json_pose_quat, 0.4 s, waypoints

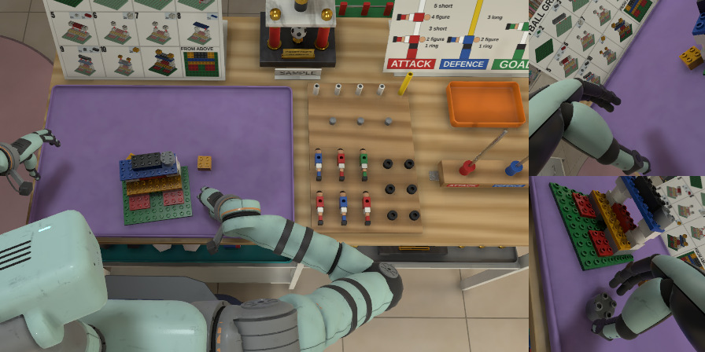R 344 -121 838, 0 1 -100, 78 63 0, 43, tips 13 11 104, 20 67 105, 5 67 106. L 431 249 923, 1 0 -100, -96 29 -1, 72, tips 13 3 105, 20 -81 106, 6 -81 105. Base. Camera 19 -237 1949, 35 0 -94, 1 -100 0
{"right": {"position": [0.344, -0.121, 0.838], "rotation": [0.001, -0.431, -0.902, -0.003], "gripper": 0.043, "thumb": [0.013, 0.011, 0.104], "index": [0.020, 0.067, 0.105], "middle": [0.005, 0.067, 0.106]}, "left": {"position": [0.431, 0.249, 0.923], "rotation": [0.001, -0.596, 0.803, -0.004], "gripper": 0.072, "thumb": [0.013, 0.003, 0.105], "index": [0.020, -0.081, 0.106], "middle": [0.006, -0.081, 0.105]}, "base": [0.000, 0.000, 0.000]}

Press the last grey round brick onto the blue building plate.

{"right": {"position": [0.344, -0.121, 0.828], "rotation": [-0.001, -0.428, -0.904, -0.002], "gripper": 0.030, "thumb": [0.013, 0.019, 0.105], "index": [0.020, 0.060, 0.105], "middle": [0.005, 0.060, 0.105]}, "left": {"index": [0.020, -0.081, 0.105]}}
